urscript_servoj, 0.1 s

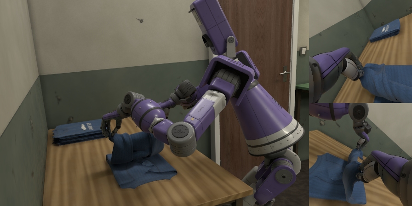R joints 86 6 -77 126 16 -99 66, 389 148 984, 24 14 -96, 84 48 27, 0, tips 19 42 123, 21 58 126, 4 54 125, -13 50 121. L joints 53 56 -18 115 43 -67 28, 558 290 976, 24 -2 -97, -97 9 -24, 0, tips 16 -43 122, 20 -58 125, 4 -58 125, -13 -53 122. Torso joints 425. Base. Camera -104 1280 1361, 40 -89 -21, -92 -39 -7
servoj([1.4959, 0.1094, -1.3460, 2.2074, 0.2794, -1.7239, 1.1528]) # right
rq_move(255) # right
set_thumb([0.019, 0.042, 0.123]) # right
set_index([0.021, 0.058, 0.126]) # right
set_middle([0.004, 0.054, 0.125]) # right
set_ring([-0.013, 0.050, 0.121]) # right
servoj([0.9290, 0.9777, -0.3180, 2.0119, 0.7467, -1.1770, 0.4931]) # left
rq_move(255) # left
set_thumb([0.016, -0.043, 0.122]) # left
set_index([0.020, -0.058, 0.125]) # left
set_middle([0.004, -0.058, 0.125]) # left
set_ring([-0.013, -0.053, 0.122]) # left
set_torso([0.425])
set_base([0.000, 0.000, 0.0000])

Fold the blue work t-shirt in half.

servoj([1.5241, 0.1433, -1.3002, 2.2415, 0.2758, -1.7658, 1.1574]) # right
set_thumb([0.018, 0.059, 0.116]) # right
set_index([0.020, 0.043, 0.120]) # right
set_middle([0.005, 0.050, 0.122]) # right
set_ring([-0.013, 0.051, 0.121]) # right
servoj([1.0064, 0.9343, -0.3406, 1.9996, 0.7457, -1.1896, 0.4717]) # left
set_thumb([0.017, -0.056, 0.116]) # left
set_index([0.020, -0.047, 0.121]) # left
set_middle([0.004, -0.052, 0.123]) # left
set_torso([0.426])
